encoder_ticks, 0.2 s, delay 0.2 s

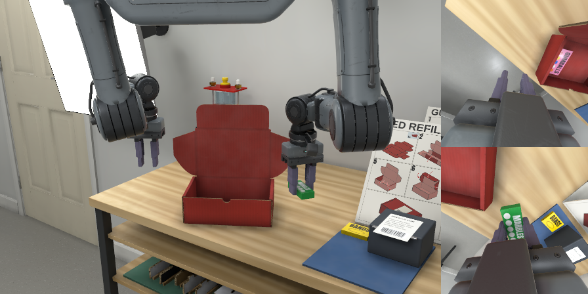R joints -21 4 -1 108 -46 -86 27, 282 -199 119, 0 0 -100, 36 -93 0, 35. L joints -5 -12 19 102 -74 -100 54, 355 219 162, 0 0 -100, 0 -100 0, 30. Torso joints 684. Base. Camera -851 -106 588, 95 10 -30, 9 -100 -2
1812,2093,2031,3275,1526,1073,2361,35,1993,1910,2263,3204,1201,907,2663,30,684,0,0,2048

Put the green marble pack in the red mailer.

1959,2075,1849,3165,1719,1021,2578,33,1993,1910,2264,3204,1201,906,2661,30,684,0,0,2048
